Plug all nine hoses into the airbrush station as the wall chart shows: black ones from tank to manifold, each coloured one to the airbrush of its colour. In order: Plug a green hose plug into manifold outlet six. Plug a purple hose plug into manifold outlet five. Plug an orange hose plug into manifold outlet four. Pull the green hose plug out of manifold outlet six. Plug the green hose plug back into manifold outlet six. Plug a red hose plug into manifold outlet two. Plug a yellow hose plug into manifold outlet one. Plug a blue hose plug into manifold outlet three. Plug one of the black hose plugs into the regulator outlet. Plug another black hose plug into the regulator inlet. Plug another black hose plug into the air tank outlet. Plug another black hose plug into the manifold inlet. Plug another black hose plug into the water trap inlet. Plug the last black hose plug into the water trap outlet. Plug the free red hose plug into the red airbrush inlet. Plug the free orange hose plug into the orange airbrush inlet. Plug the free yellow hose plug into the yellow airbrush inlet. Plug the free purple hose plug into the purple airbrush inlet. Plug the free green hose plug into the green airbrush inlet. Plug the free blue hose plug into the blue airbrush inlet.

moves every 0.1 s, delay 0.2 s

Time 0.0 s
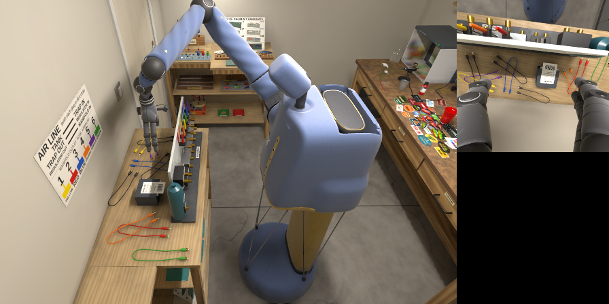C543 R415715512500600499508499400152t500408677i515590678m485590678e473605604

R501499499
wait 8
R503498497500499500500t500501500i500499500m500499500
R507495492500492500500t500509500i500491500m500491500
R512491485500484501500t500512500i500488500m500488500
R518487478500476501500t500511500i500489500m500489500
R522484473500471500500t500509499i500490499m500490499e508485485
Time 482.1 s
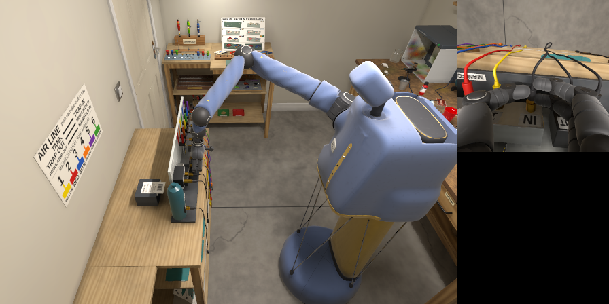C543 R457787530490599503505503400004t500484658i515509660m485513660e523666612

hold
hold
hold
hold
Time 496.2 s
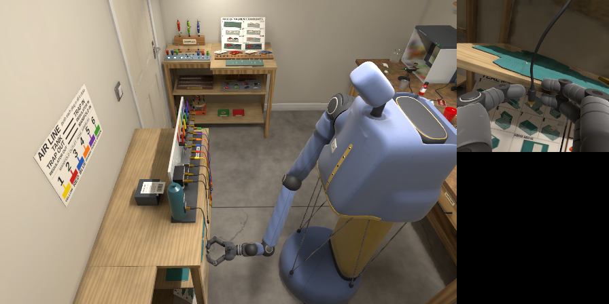C543 R469894461400509499497474596026t500475659i515523660m485524660e599836546

Ri500496500m500495500
Rt500502500i500496500m500495500
Rt500502500i500496500m500495500
Rt500503500i500496500m500495500
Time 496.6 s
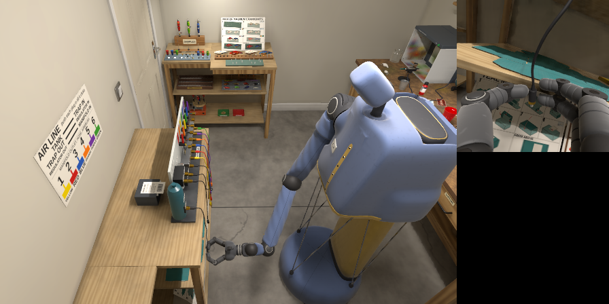C543 R469894461400509499497474596015t500481659i515519660m485519660e599836546

Rt500504500i500496501m500495500
Rt500499500i500496501m500501500
Ri500495500m500501499
Ri500494499m500501499
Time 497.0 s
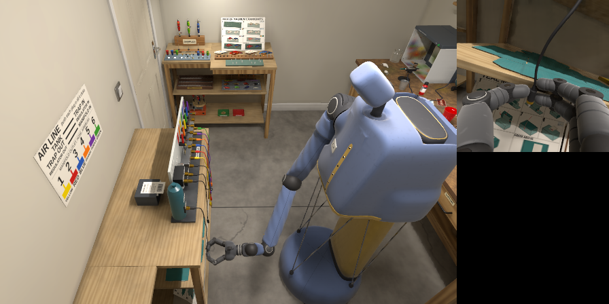C543 R469894461400509499497474596008t500483659i515515660m485514661e599836546

Ri500494499
Ri500495500
Rt500502499i500499500
Rt500504498i500499498m500498499
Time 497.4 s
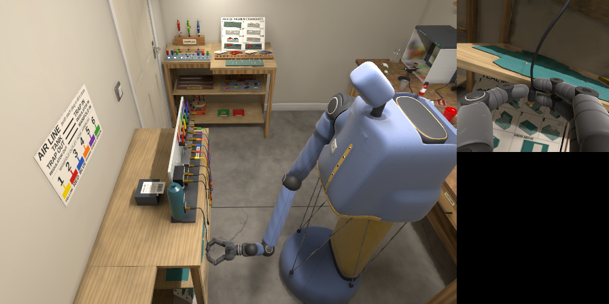C543 R469894461400509499497474596009t500481659i515510660m485515660e599836546

Rt500505498i500498498m500497499
hold
hold
hold
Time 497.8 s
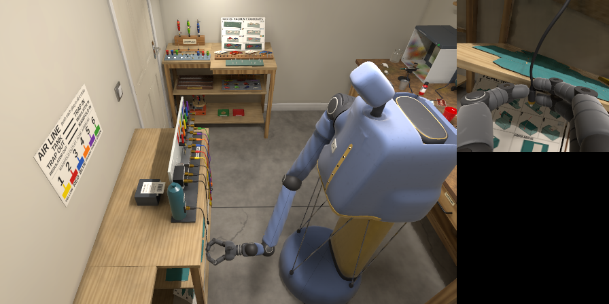C543 R469894461400509499497474596007t500482659i515509660m485515660e599836546

hold
hold
hold
hold
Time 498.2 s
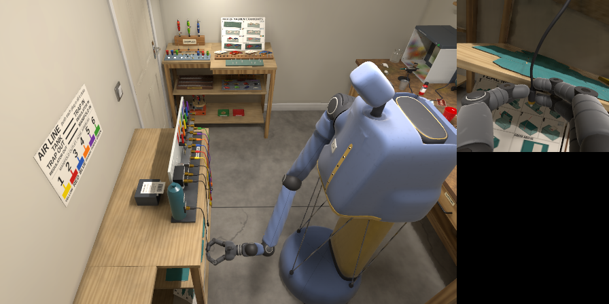C543 R469894461400509499497474596007t500483659i515509660m485515660e599836546

hold
hold
hold
hold
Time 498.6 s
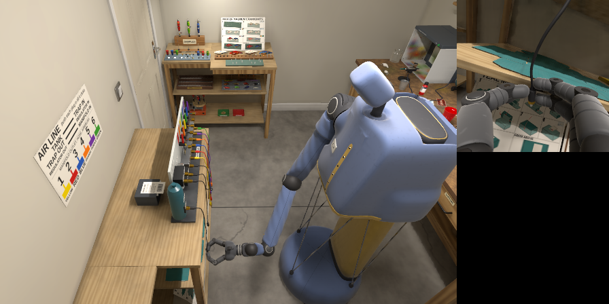C543 R469894461400509499497474596007t500483659i515509660m485515660e599836546

R510493500t500505498i500496498m500496499
R521487500t500511494i500491495m500492496e509502514
R532478501501495501500t500517490i500486492m500487493e511502535
R537471502503489503500t500518489i500485491m500485492
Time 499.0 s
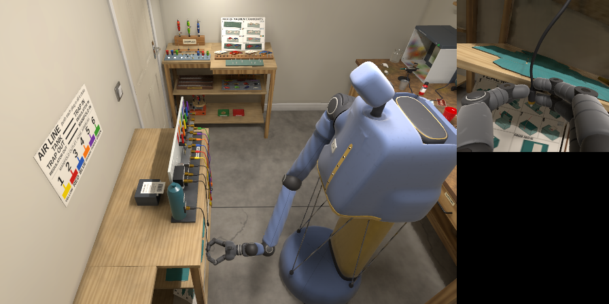C543 R469894461400509499497474596007t500483659i515509660m485515660e600837547

R533469506505482505500i500485491m500485492e508495571
R525468506506478507500e497486577
R519468506507476507500e484477579
R517467506508474507500t500517490i500484491e475468579
